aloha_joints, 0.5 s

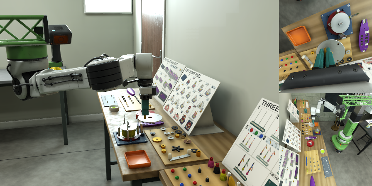R joints 58 101 -87 123 101 -86 81, 785 -35 161, 0 0 -100, 27 96 0, 9. Torso joints 325. Base. Camera 372 -1070 564, 34 90 -27, 94 -35 -1
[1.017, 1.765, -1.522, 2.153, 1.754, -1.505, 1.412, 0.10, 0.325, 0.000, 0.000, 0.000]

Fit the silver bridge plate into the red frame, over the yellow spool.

[0.913, 1.833, -1.508, 2.382, 1.796, -1.418, 2.117, 0.00, 0.325, 0.000, 0.000, 0.000]
